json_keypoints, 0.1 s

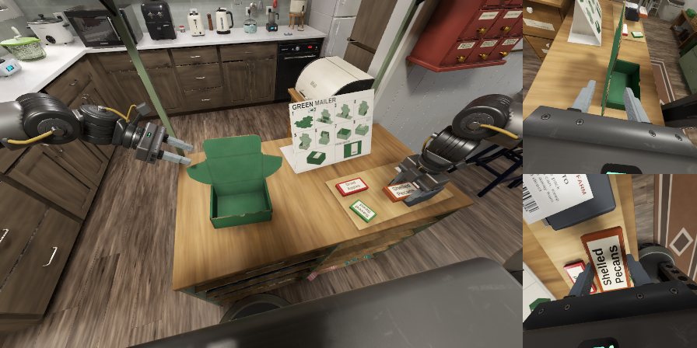R 392 -562 956, 0 -1 -100, -100 -6 0, 56. L 576 126 1085, -3 -82 -58, -100 4 0, 51. Base. Head -11 49. Camera 150 -16 1450, 64 -13 -76, -20 -98 0
{"right": {"points": [391.7, -561.4, 1076.2, 430.2, -559.8, 956.4, 354.5, -564.5, 956.1]}, "left": {"points": [579.4, 224.3, 1153.9, 540.7, 127.7, 1084.5, 611.5, 125.2, 1084.7]}, "base": [0.0, 0.0, 0.000], "head": [-0.199, 0.849]}

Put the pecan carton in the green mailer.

{"right": {"points": [395.6, -536.6, 1081.3, 429.2, -535.6, 961.5, 363.1, -539.1, 961.2]}, "left": {"points": [579.3, 224.2, 1153.9, 540.7, 127.5, 1084.5, 611.4, 125.0, 1084.7]}, "head": [-0.198, 0.849]}
